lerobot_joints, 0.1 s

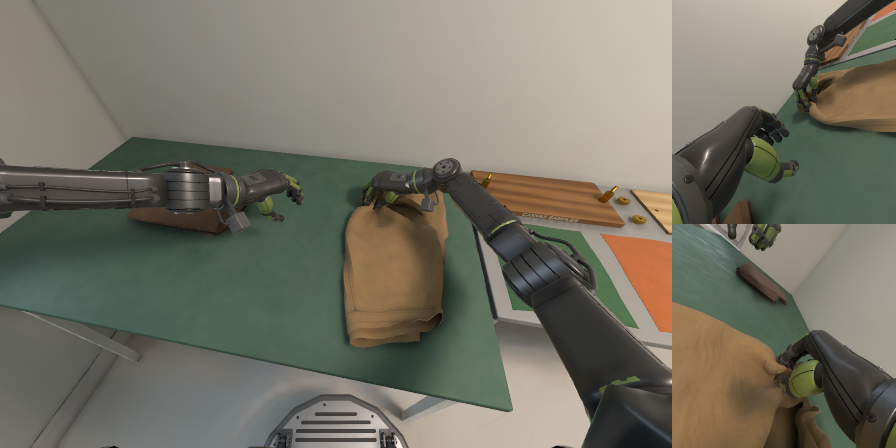R joints 59 22 -50 46 106 -57 -71, 644 -105 789, 15 34 -93, 35 86 37, 5, tips 14 37 124, 24 57 126, 7 58 126, -10 41 60, -22 40 54. L joints 112 49 -129 113 38 -13 63, 519 109 896, 25 -24 -94, -66 66 -35, 39, tips 15 -20 125, 21 -75 125, 4 -74 126, -13 -74 121, -28 -77 109. Torso joints 342. Base. Head 0 48. Camera 102 0 1309, 67 0 -75, 0 -100 0
{"right_j1.pos": 59.1, "right_j2.pos": 22.2, "right_j3.pos": -50.2, "right_j4.pos": 46.1, "right_j5.pos": 105.7, "right_j6.pos": -57.4, "right_j7.pos": -71.3, "right_grip.pos": 6, "right_thumb_x.pos": 14.3, "right_thumb_y.pos": 37.0, "right_thumb_z.pos": 124.0, "right_index_x.pos": 23.7, "right_index_y.pos": 56.6, "right_index_z.pos": 126.4, "right_middle_x.pos": 6.8, "right_middle_y.pos": 58.3, "right_middle_z.pos": 126.0, "right_ring_x.pos": -9.9, "right_ring_y.pos": 41.5, "right_ring_z.pos": 60.1, "right_little_x.pos": -21.6, "right_little_y.pos": 40.0, "right_little_z.pos": 54.1, "left_j1.pos": 111.8, "left_j2.pos": 48.8, "left_j3.pos": -129.3, "left_j4.pos": 112.5, "left_j5.pos": 38.0, "left_j6.pos": -13.2, "left_j7.pos": 63.1, "left_grip.pos": 41, "left_thumb_x.pos": 15.5, "left_thumb_y.pos": -19.8, "left_thumb_z.pos": 124.8, "left_index_x.pos": 21.1, "left_index_y.pos": -74.5, "left_index_z.pos": 124.9, "left_middle_x.pos": 3.9, "left_middle_y.pos": -74.0, "left_middle_z.pos": 125.7, "left_ring_x.pos": -12.8, "left_ring_y.pos": -74.4, "left_ring_z.pos": 121.4, "left_little_x.pos": -27.5, "left_little_y.pos": -76.8, "left_little_z.pos": 109.5, "t1.pos": 342.3, "forward.pos": 0.0, "left.pos": 0.0, "turn_left.pos": 0.0, "pan.pos": -0.1, "tilt.pos": 48.1}

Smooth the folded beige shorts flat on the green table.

{"right_j1.pos": 59.1, "right_j2.pos": 22.2, "right_j3.pos": -50.1, "right_j4.pos": 46.1, "right_j5.pos": 105.7, "right_j6.pos": -57.4, "right_j7.pos": -71.3, "right_grip.pos": 49, "right_thumb_x.pos": 14.6, "right_thumb_y.pos": 13.7, "right_thumb_z.pos": 124.5, "right_index_x.pos": 23.7, "right_index_y.pos": 77.6, "right_index_z.pos": 125.3, "right_middle_x.pos": 5.8, "right_middle_y.pos": 76.6, "right_middle_z.pos": 125.2, "right_ring_x.pos": -10.2, "right_ring_y.pos": 40.1, "right_ring_z.pos": 65.7, "right_little_x.pos": -21.0, "right_little_y.pos": 38.7, "right_little_z.pos": 57.8, "left_j1.pos": 111.8, "left_j2.pos": 48.8, "left_j3.pos": -129.3, "left_j4.pos": 112.5, "left_j5.pos": 38.0, "left_j6.pos": -13.2, "left_j7.pos": 63.1, "left_grip.pos": 41, "left_thumb_x.pos": 15.2, "left_thumb_y.pos": -19.2, "left_thumb_z.pos": 124.2, "left_index_x.pos": 21.1, "left_index_y.pos": -74.6, "left_index_z.pos": 124.9, "left_middle_x.pos": 3.9, "left_middle_y.pos": -73.9, "left_middle_z.pos": 125.7, "left_ring_x.pos": -13.2, "left_ring_y.pos": -73.7, "left_ring_z.pos": 121.9, "left_little_x.pos": -27.0, "left_little_y.pos": -76.2, "left_little_z.pos": 109.4, "t1.pos": 342.2, "forward.pos": 0.0, "left.pos": 0.1, "turn_left.pos": 0.0, "pan.pos": 0.0, "tilt.pos": 48.1}
